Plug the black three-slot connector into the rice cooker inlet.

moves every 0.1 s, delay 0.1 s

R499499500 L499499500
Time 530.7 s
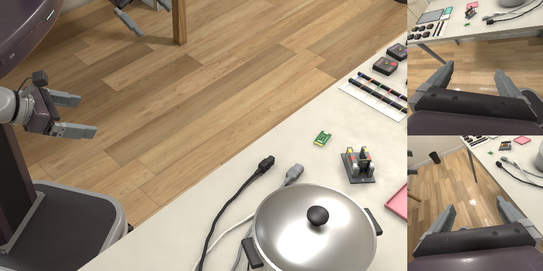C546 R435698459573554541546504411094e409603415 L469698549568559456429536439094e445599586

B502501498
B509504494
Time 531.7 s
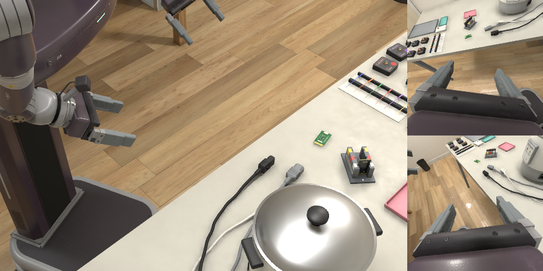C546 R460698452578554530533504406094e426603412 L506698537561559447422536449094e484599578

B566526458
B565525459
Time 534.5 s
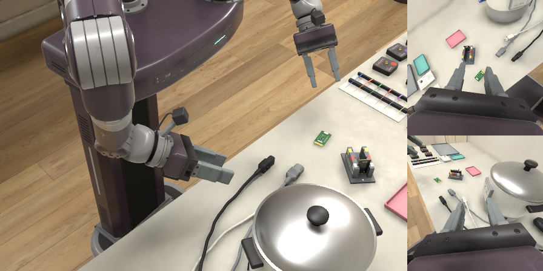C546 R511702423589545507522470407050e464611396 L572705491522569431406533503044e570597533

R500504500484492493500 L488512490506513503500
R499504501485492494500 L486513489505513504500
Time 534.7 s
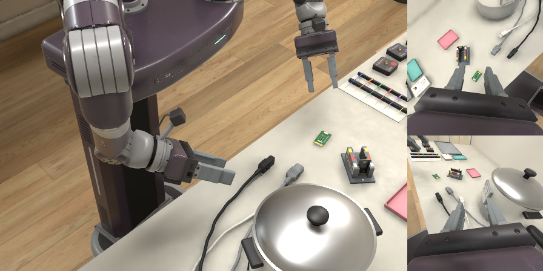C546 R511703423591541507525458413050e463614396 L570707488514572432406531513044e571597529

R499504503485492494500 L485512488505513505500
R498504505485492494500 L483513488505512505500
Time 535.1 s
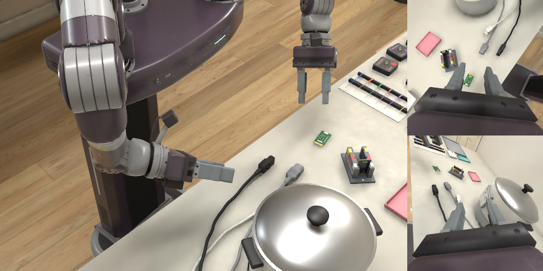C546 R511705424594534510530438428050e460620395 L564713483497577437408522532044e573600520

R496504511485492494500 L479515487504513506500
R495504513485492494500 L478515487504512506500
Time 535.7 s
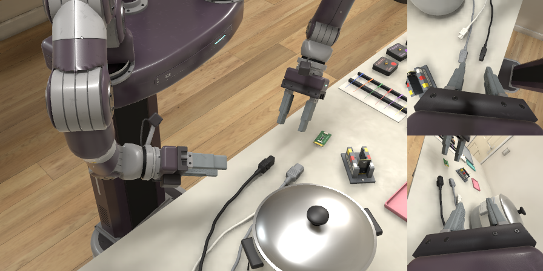C546 R508708432596525517529414459050e454630395 L550724473470580448419507558044e574608503

R495503512490494496500 L484511491502508505500
R496502510492496497500 L487508494501506503500
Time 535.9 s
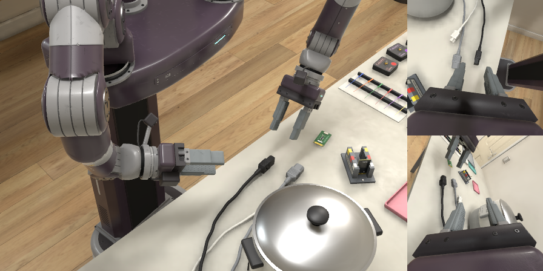C546 R507709435596522519527409468050e452633395 L546727471463579452423503563044e574612498

R497501507495497498500 L491505496500504502500
R498500504 L495502498500502501500
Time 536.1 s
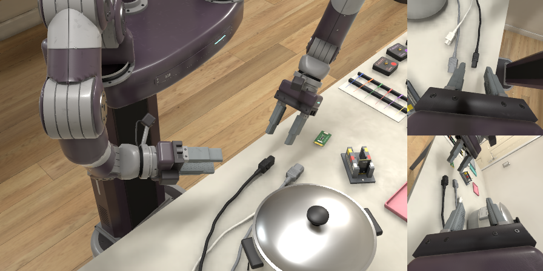C546 R506709436596521520526407473050e451635395 L544728469460579454425501567044e573614494

R499499502499499500500
R500499502 L500499501
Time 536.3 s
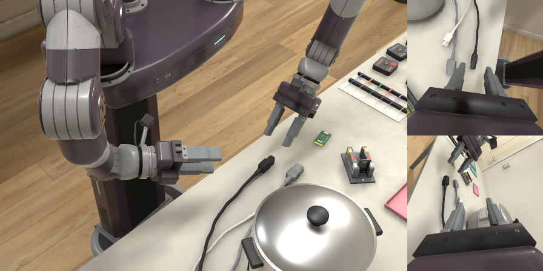C546 R506709437596521521526407474050e450635395 L543729469459579455426500568044e573615493

hold
L499501501500500500494
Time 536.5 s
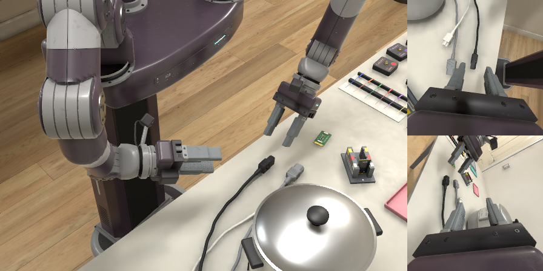C546 R506709437595521521526407475050e450635396 L543729469459579455426500567044e573615493

L499506499
L498513498
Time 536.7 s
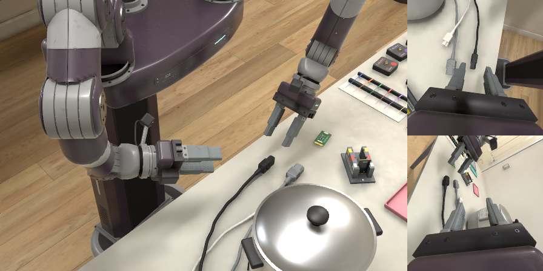C546 R506709437595521521526407475050e450635396 L543729469459579455426500567038e573615493

L497520497
L497524496
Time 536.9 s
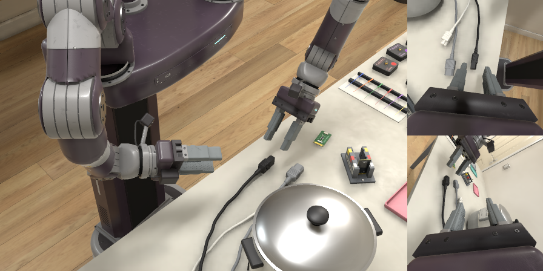C546 R506709437595521521526407475050e450635396 L543733468458579455426500568038e573618492

L497522496
L497517497
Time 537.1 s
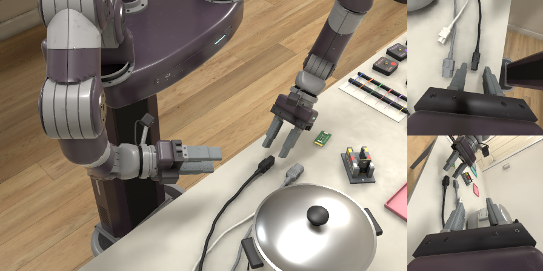C546 R506709437595521521526407475050e450635396 L542738467458579455426500568038e573623490

L498512499
L499507500
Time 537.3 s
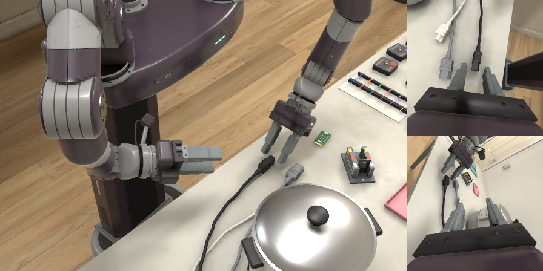C546 R506709437595521521526407475050e450635396 L542742466458579455426500568038e573628489

L500503500
hold
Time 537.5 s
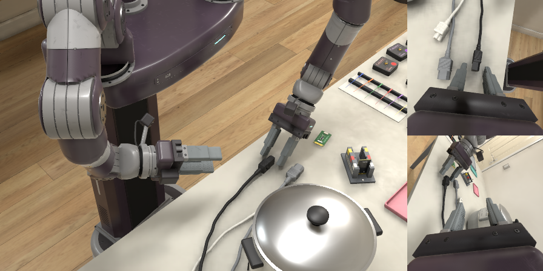C546 R506709437595521521526407475050e450635396 L542743466458579455426500568038e573629489

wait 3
L499499501
L499498502
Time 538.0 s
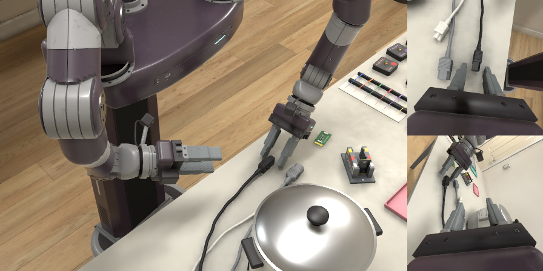C546 R506709437595521521526407475050e450635396 L542743466459579455426500568038e573630488

hold
hold
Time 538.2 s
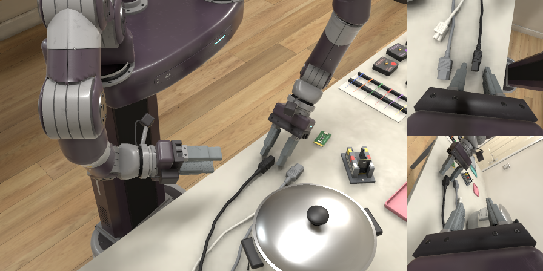C546 R506709437595521521526407475050e450635396 L542743466459579455426500568038e573629489

hold
L500500501499500500462
hold
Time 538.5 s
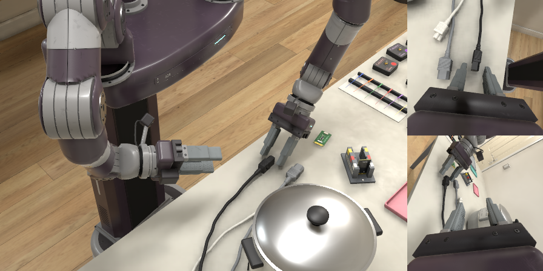C546 R506709437595521521526407475050e450635396 L542743466459579455426500568038e573629489

hold
hold
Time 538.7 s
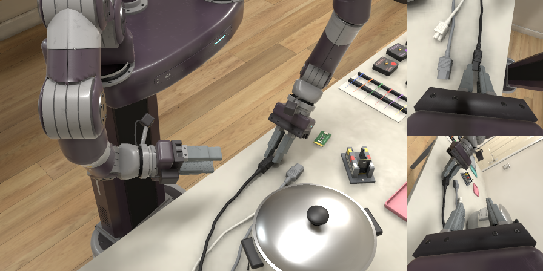C546 R506709437595521521526407475050e450635396 L542743466459579454426500568014e573630489

hold
hold
R502501502497499499500 L500489500499499501500
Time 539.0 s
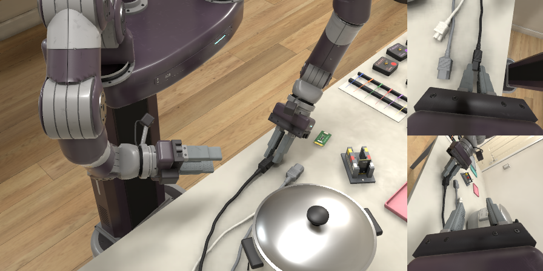C546 R506709437595521521526407475050e450635396 L542743466459579454426500568014e573630489

R506502504493497497500 L500478499498497501500
R509504506490495496500 L499468498497495502500
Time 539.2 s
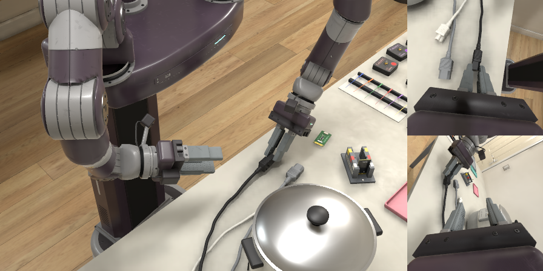C546 R507709437595521522525406478050e451635396 L542740466459578453425501567014e573628489

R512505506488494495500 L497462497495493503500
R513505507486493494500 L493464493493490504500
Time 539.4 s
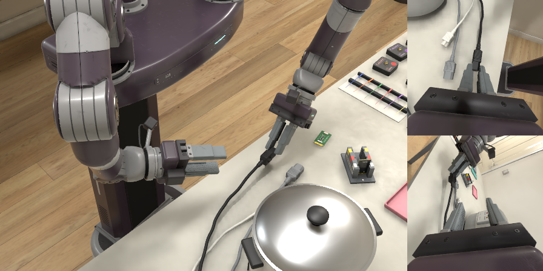C546 R509711438595519524523404486050e455637396 L542733465460577450423501563014e573623490

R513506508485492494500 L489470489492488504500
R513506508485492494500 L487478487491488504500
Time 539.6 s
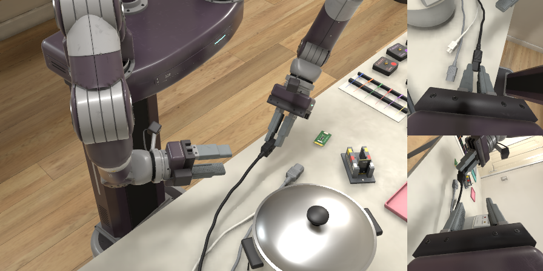C546 R512712440595517528518402498050e460639397 L540726464463573443418502557015e572617492

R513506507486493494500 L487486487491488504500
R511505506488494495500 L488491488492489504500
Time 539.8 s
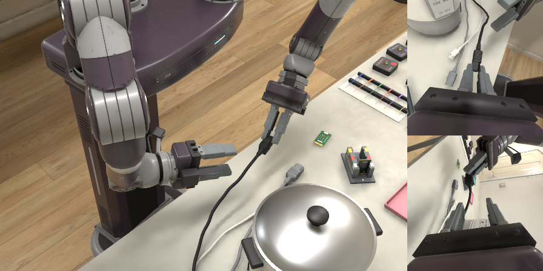C546 R515713441594516532514401510050e466640399 L537722461466568435413503549015e570615491

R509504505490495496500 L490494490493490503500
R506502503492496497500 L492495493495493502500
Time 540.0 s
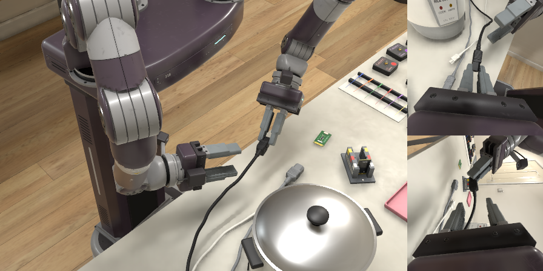C546 R517715442593515534510402518050e470641400 L535720458469564430409503542015e568617490

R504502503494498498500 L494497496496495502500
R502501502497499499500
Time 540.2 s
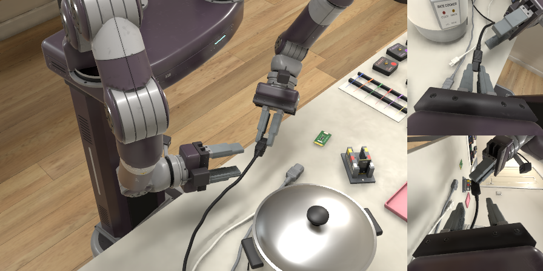C546 R519715443592515536507403524050e473642401 L533720457472561426408503538015e567619488

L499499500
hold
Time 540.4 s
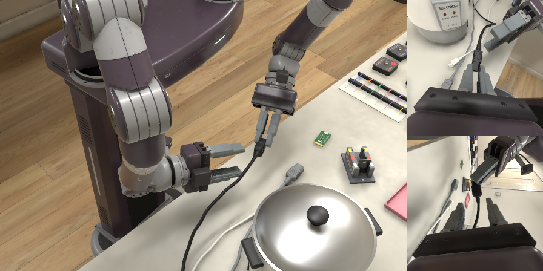C546 R519716443592515536506403525050e474642402 L533720456472560425407503537015e567620488

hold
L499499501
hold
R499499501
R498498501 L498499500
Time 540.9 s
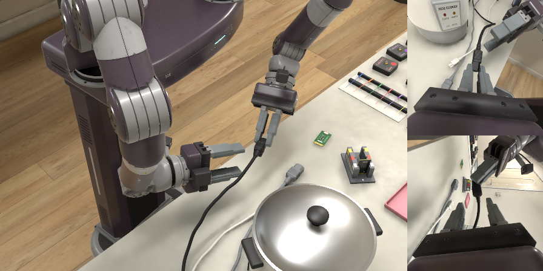C546 R519716443592515536506403525050e474642402 L533719456472560425407503537015e567620488

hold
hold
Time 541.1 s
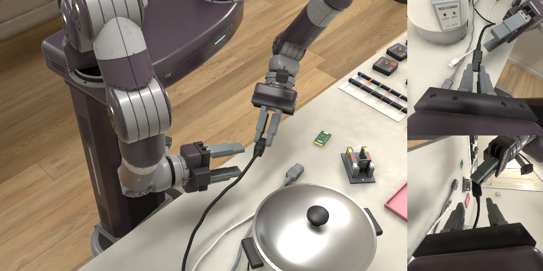C546 R519715443592515536506403525050e473642402 L533719456472560425407503537015e567620487

hold
R505499505500500500488
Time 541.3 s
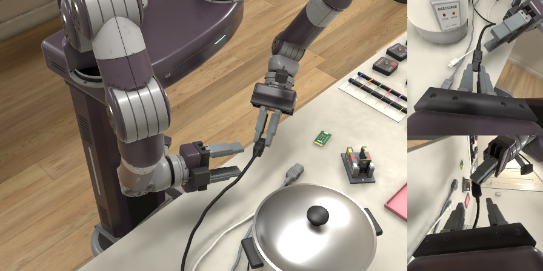C546 R519715443592515536506403525050e473642402 L533719456472560425407503537015e567620487

R512499510
R518499513501499500500
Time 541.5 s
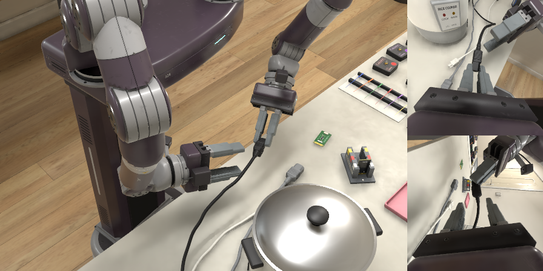C546 R520715444592515536506403525045e475642403 L533719456472560425407503537015e567620487

R521500513
R520501511
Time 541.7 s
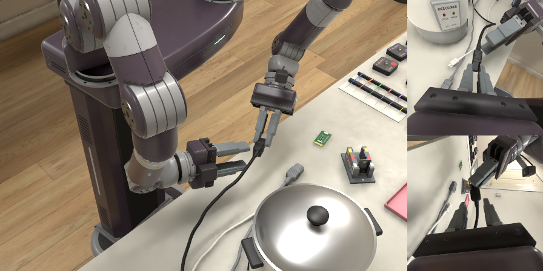C546 R523715446592515537506403524038e481642406 L533719456472560425407503537015e567620487

R517501509
R511501506
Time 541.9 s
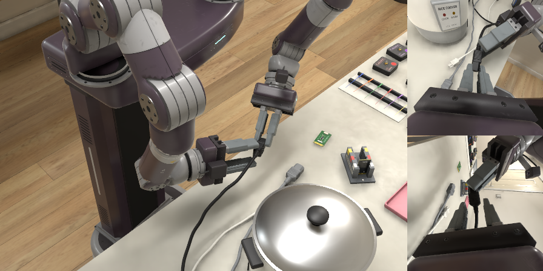C546 R528716449591515537506403524038e487642410 L533719456472560425407503537015e567620487

R507500504
hold
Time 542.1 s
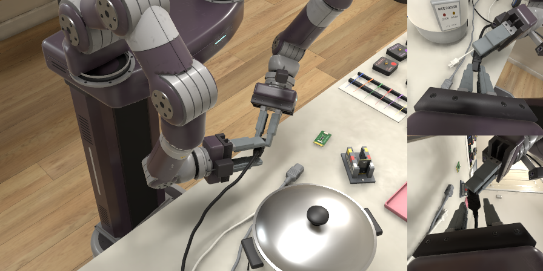C546 R531716450592515537506403524038e491642413 L533719456472560425407503537015e567620487

hold
hold
